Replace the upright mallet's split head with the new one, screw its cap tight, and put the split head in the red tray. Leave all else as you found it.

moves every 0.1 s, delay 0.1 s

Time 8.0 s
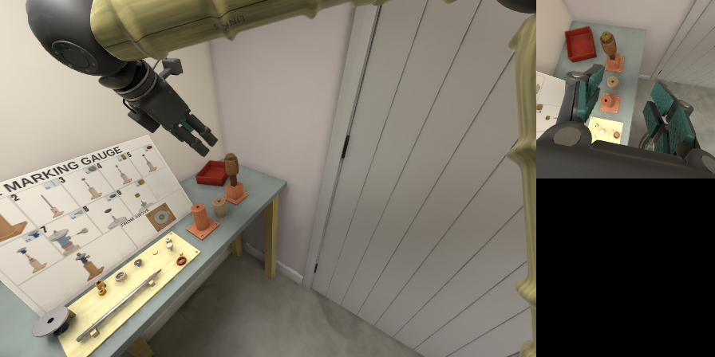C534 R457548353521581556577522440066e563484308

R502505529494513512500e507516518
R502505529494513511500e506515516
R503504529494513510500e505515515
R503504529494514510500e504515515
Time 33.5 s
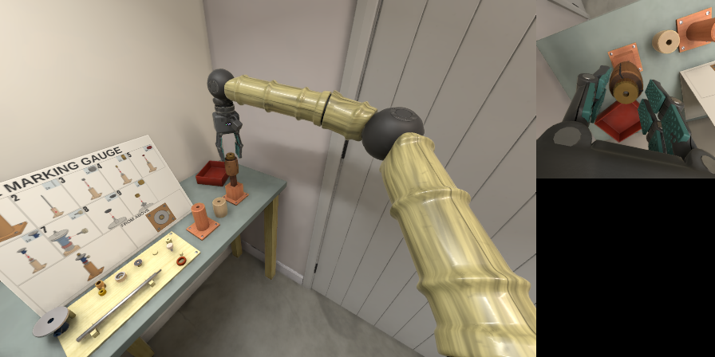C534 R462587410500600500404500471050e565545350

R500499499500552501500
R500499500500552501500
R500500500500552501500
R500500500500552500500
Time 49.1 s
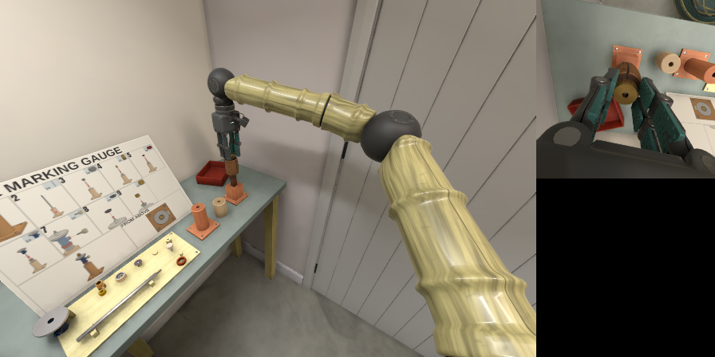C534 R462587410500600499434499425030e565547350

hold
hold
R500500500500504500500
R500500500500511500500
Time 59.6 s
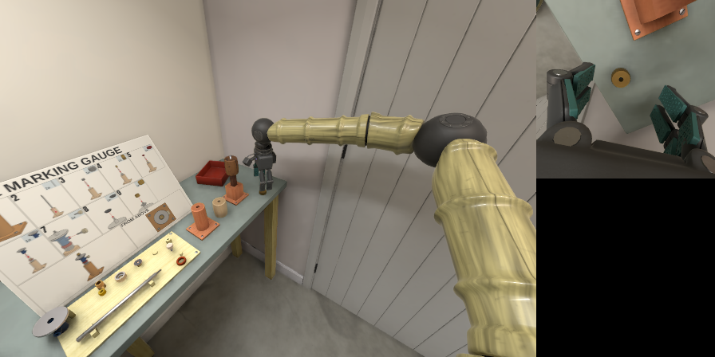C534 R491622416496599512474487596086e593546344

R500475500505516505500
R500474500505516506500
R500474500505516506500
R500474500504516506500
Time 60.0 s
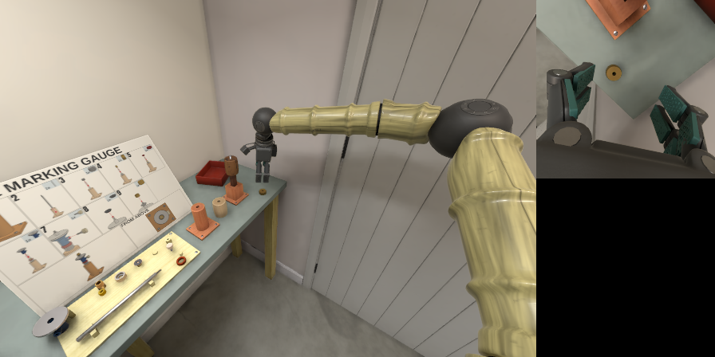C534 R491611417492597521500479598086e596538340

R499475500504516507500
R499475501504516507500
R499475500504516507500
R498476498505516508500
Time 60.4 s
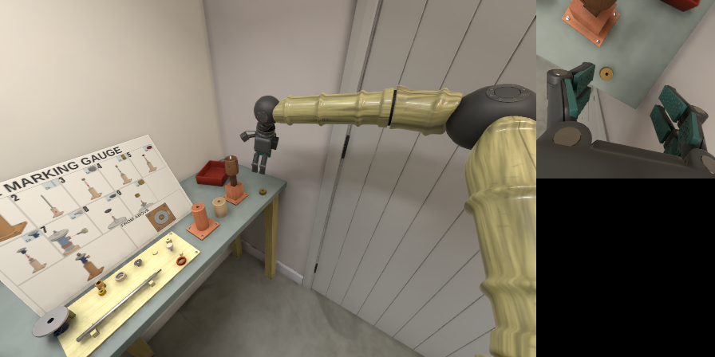C534 R491600417489595530526474593086e599532336

R495480496504516508500
R491485493504515509500
R486491490504515509500
R483494487504515509500
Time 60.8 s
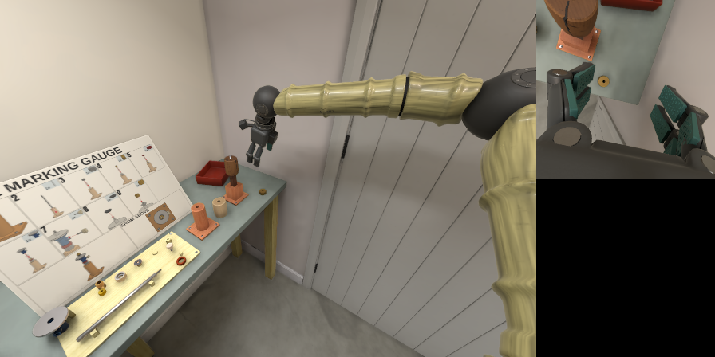C534 R489591415486591539551473581086e600526332

R480496485503514510500
R480497485503514510500
R481497486503515510500
R480497485503514511500
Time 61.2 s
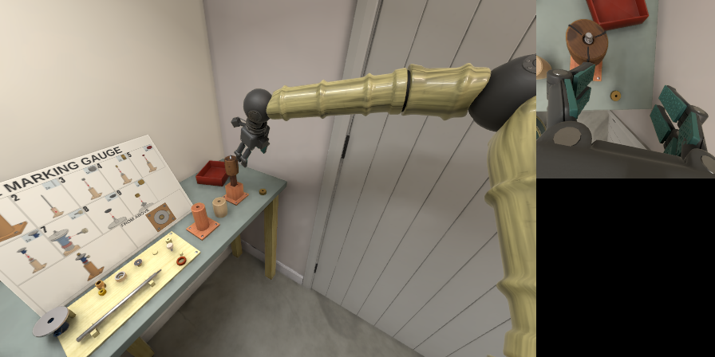C534 R481589409483586548572478566086e598521330

R479497484503513512500
R480497485503514512500
R481498487503513511500
R482501490502511510500
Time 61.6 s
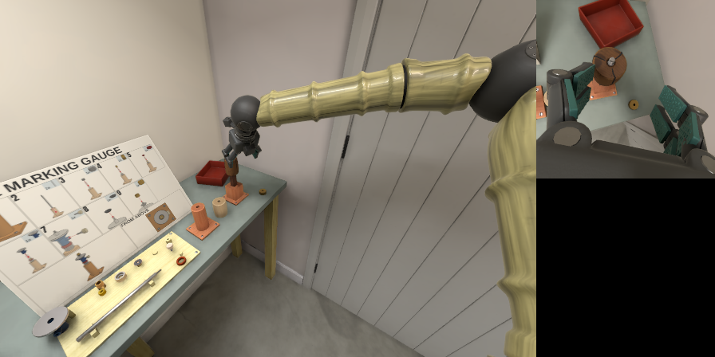C534 R472587403480581556587489547086e594516329

R485505495501508508500
R489510503501505505500
R491514509501503503500
R492518513
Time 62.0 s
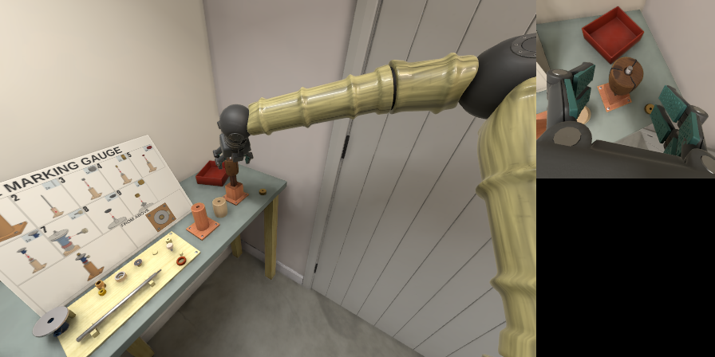C534 R466590401479577561594499535086e590516331

R494519514
R496516513
R497513510
R497509507
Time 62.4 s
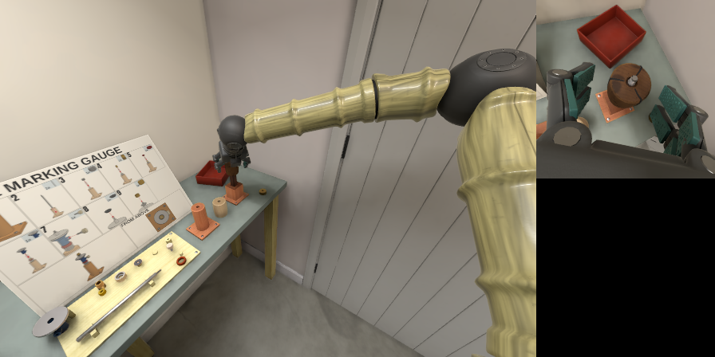C534 R463597407478576561594500534086e586521335

R498504504
hold
R500500500
hold
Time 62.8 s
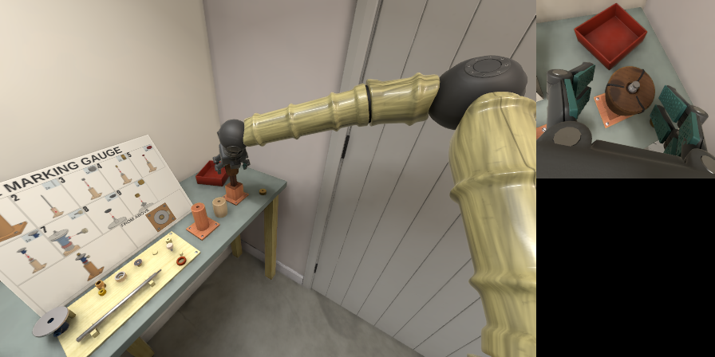C534 R462600409478576561594500534086e584522336

hold
R500500501500500500460
R501499502500500500460
R501499502500500500460
R500499500500500500460
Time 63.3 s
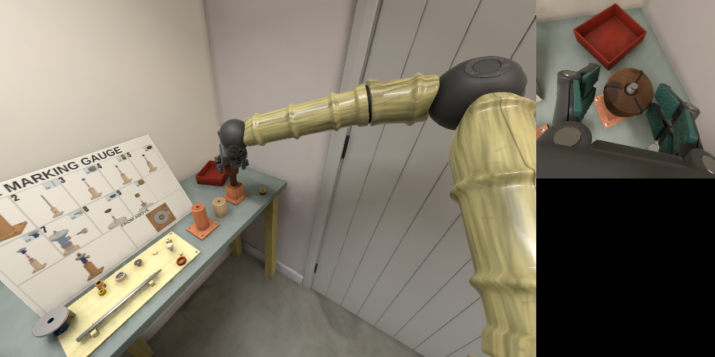C534 R463600409478576561594500534064e584522336

R500497499500500500460
R500493500500500500490
R500485500500500500490
R499479499500500500490
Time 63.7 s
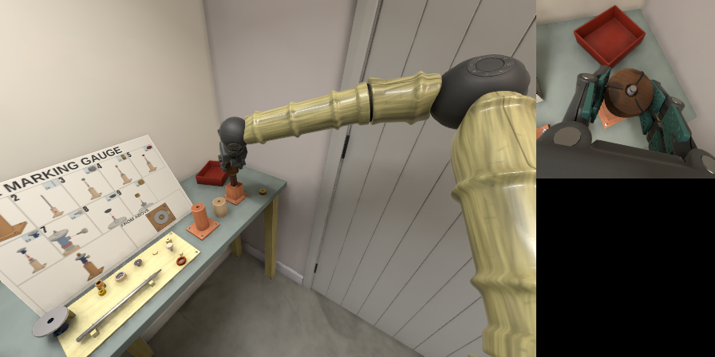C534 R463598409478576561594500534051e585522336

R499473499
R500470500
R500469500
R500469500
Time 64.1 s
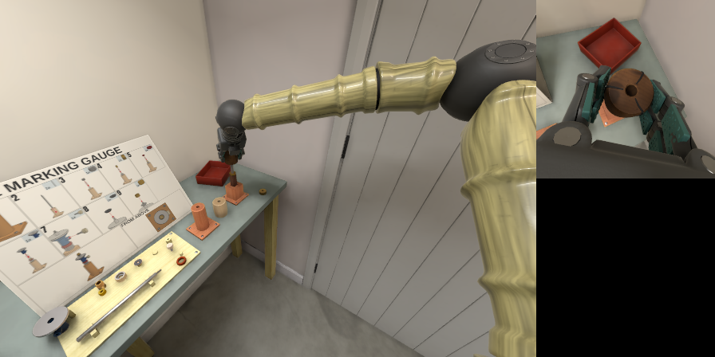C534 R463586409478576561594500534051e585517333

R500472499
R500477500
R500483500
R500490500
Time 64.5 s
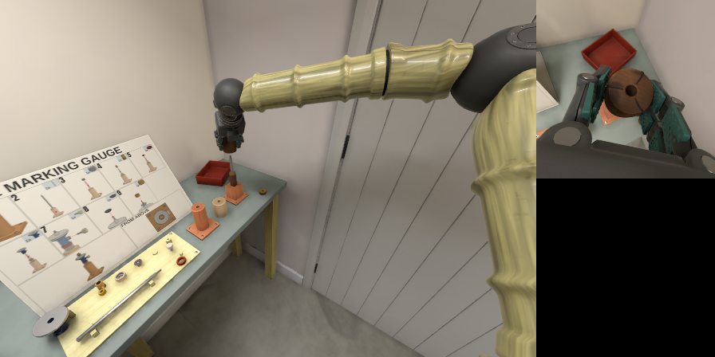C534 R463575409478576561594500534051e586513330

R500496500
hold
hold
R496500504500502500500
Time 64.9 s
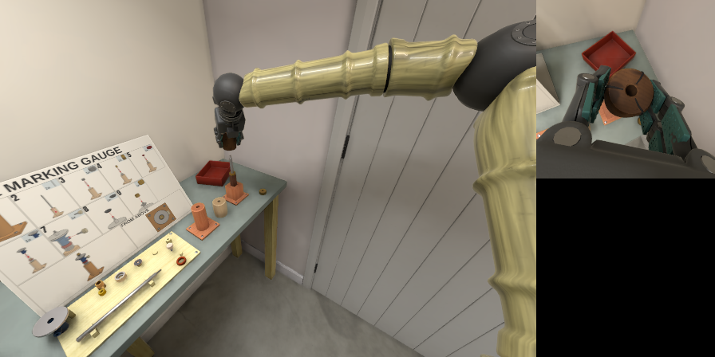C534 R463573409478576561594500534051e586512329

R492501509500503500500
R485502518499506500500
R480503526499508500500
R475503534500510499500
